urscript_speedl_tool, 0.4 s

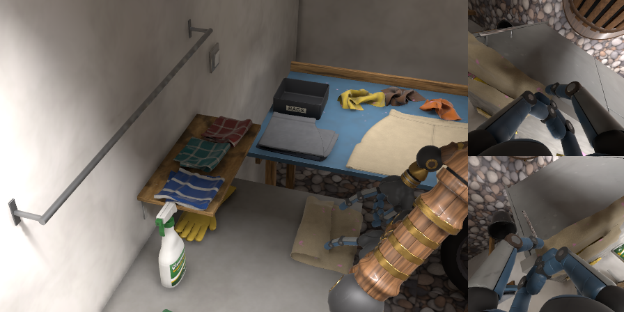R 431 1293 1406, -54 84 -5, -84 -54 -1, 113, tips 0 -20 177, -25 0 112, 0 113 177, 17 0 145. L 352 1285 1181, -30 91 29, 76 41 -50, 105, tips 0 12 177, -25 0 112, 0 -113 177, 17 0 144. Base. Camera 2206, -1 59 81, 100 1 0

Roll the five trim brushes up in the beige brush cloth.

speedl(in_tool([0.013, -0.002, 0.000, 0.06, 0.05, -0.48]), a=5) # right
rq_move(108) # right
set_thumb([0.000, 0.000, 0.000]) # right
set_index([0.000, 0.000, 0.000]) # right
set_middle([0.000, 0.000, 0.000]) # right
set_ring([0.000, 0.000, 0.000]) # right
speedl(in_tool([0.012, 0.001, 0.004, 0.05, 0.05, 0.63]), a=5) # left
rq_move(119) # left
set_thumb([0.000, 0.000, 0.000]) # left
set_index([0.000, 0.000, 0.000]) # left
set_middle([0.000, 0.000, 0.000]) # left
set_ring([0.000, 0.000, 0.000]) # left
set_base([0.000, 0.000, 0.000])
